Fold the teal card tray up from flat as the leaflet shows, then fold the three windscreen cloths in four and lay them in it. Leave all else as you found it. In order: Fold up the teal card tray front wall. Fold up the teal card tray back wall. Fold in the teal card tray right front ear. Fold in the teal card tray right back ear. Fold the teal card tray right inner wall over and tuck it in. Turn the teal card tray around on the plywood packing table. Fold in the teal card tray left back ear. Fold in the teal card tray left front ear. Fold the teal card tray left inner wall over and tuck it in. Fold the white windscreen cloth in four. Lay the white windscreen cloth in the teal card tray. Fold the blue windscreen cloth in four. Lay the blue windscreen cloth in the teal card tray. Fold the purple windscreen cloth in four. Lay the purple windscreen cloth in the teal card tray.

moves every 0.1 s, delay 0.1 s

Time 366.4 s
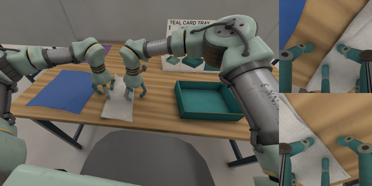C549 R493613345500600500541500409055t500465647i531518647m469518647e553530314 L456613349500600500558500581055t500535647i531482647m469482647e394550316 E509549

R501503499 L501503499
L501501499
Rt500499500
Lt500501500
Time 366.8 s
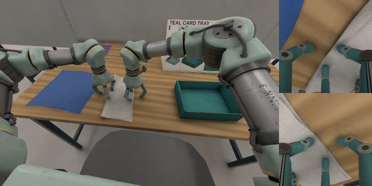C549 R493613346500600500541500409055t500465646i531518647m469518647e553531315 L456614349500600500558500581055t500535646i531482647m470482646e394550316 E509549

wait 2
R500501499t500505500i495497499m504498500 L501501499t500496500i496502500m504502500
L502501499
R499502499i495497500 L503501499t500496500i496502500
R499502499t500505500i496498500m504497500 Lt500496500i496502500m503503500
R498502499t500505500i496498500m504497500 L503501498t500496500i496502500m503503500
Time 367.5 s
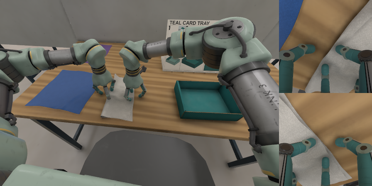C549 R493613346500600500541500409047t500469646i526515647m472517646e552531315 L457614349501600500558500581047t500531646i528484647m473483646e395550316 E509549

Ri496497500 L503501498t500496500i496502500
R498502498t500504500i496497500m503497500 L503501498t500496500i496503500m503502500
Rt500504500i496497500m503497500 L503501499t500496501i496503500m503502501
R499502498t500504500i496498500m503498500 L503501499t500496501i496503500m503502501
